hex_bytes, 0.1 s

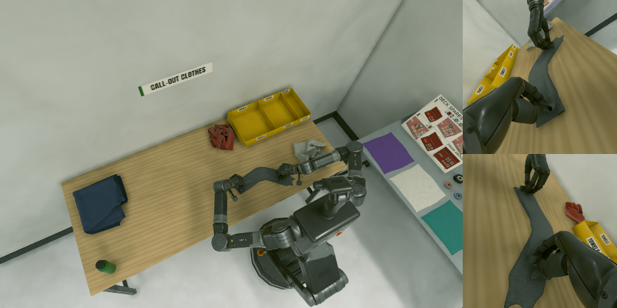R 388 1707 740, -4 100 1, -95 -4 30, 0, tips 14 50 120, 23 59 126, 4 59 126, -13 52 122, -28 53 109. L 117 1707 672, 13 99 10, -77 16 -61, 0, tips 15 -50 120, 22 -56 125, 4 -56 125, -13 -50 122, -27 -52 109. Base. Camera 1736, 3 88 47, 100 -4 0

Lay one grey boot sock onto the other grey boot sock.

8017F9809800800800FFF80080080080080080080080080080080080080080080080180B80E800800800FFF800800800800800800800800800800800800800800800800800800
